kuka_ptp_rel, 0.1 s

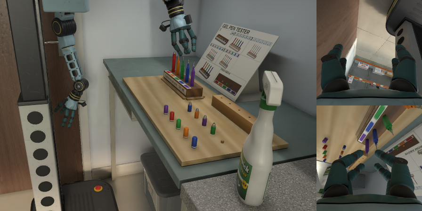R joints 80 42 -93 112 59 -97 35, 473 -192 1106, 25 -32 -91, 81 58 1, 24, tips 19 -20 131, 19 20 131, -19 20 131, -19 -20 131. L joints -13 22 -51 45 -147 49 -46, -20 283 643, -51 9 -86, 27 -93 -25, 112, tips 19 66 131, 19 -66 131, -19 -66 131, -19 66 131. Torso joints 898. Base. Camera 15 -1149 1323, 32 86 -40, 94 -32 5

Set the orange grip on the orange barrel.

R: PTP_REL {A1 -0.66, A2 6.83, A3 -0.45, A4 2.27, A5 -1.60, A6 3.90, A7 -5.95}
R: GRIP(24.1)
